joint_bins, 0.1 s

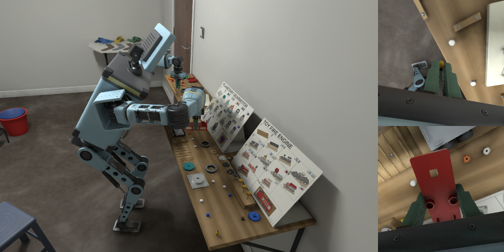R joints 132 28 -96 106 -81 87 76, 475 -90 106, 0 0 -100, -1 100 0, 49. L joints 122 97 -84 118 92 -96 -94, 361 504 100, 0 1 -100, 90 -43 0, 8. Torso joints 342. Base. Camera 391 -1376 871, 3 86 -51, 100 -2 4

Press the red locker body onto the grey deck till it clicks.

127 127 130 128 127 129 103 93 126 120 131 140 130 128 148 1 128 128 128 128
